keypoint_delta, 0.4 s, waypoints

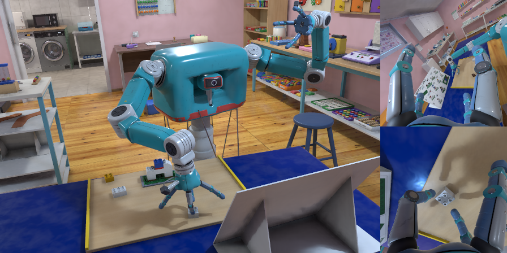R -27 605 853, 12 99 2, -2 -1 100, 46, tips 0 -30 123, 96 0 109, 0 30 123, -96 0 108. L 379 140 1301, -74 7 -66, -66 -21 72, 126, tips 0 73 123, 73 0 123, 0 -73 123, -73 0 123. Base. Camera 658, -2 37 93, 100 6 0

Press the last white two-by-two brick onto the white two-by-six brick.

R499518501502499505498499496t500502500i500500500m500498500r500500501 L500500500 B500500500
